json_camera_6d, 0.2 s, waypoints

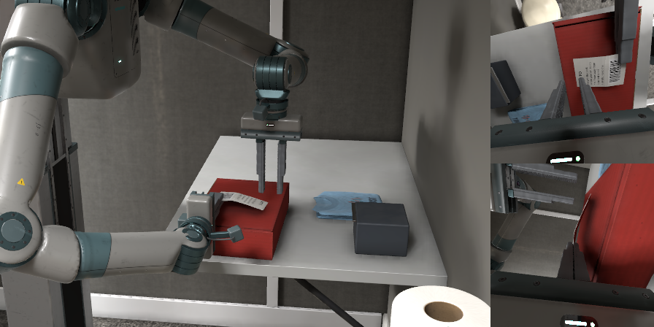R -62 80 1407, 19 -32 93, 0 95 33, 0. L 58 53 1417, 0 94 34, -98 -6 18, 30. Base. Camera 634, 0 -94 -33
{"right": {"position": [-0.062, 0.080, 1.407], "rotation": [0.982, 0.060, -0.179, 0.002, 0.945, 0.326], "gripper": 0.000}, "left": {"position": [0.058, 0.053, 1.417], "rotation": [-0.191, 0.331, -0.924, -0.982, -0.064, 0.180], "gripper": 0.030}, "base": [0.000, 0.000, 0.000]}

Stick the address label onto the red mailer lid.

{"right": {"position": [-0.062, 0.082, 1.408], "rotation": [0.982, 0.060, -0.180, 0.002, 0.946, 0.325], "gripper": 0.005}, "left": {"position": [0.058, 0.061, 1.412], "rotation": [-0.190, 0.328, -0.925, -0.982, -0.061, 0.180], "gripper": 0.030}, "base": [0.000, 0.000, 0.000]}
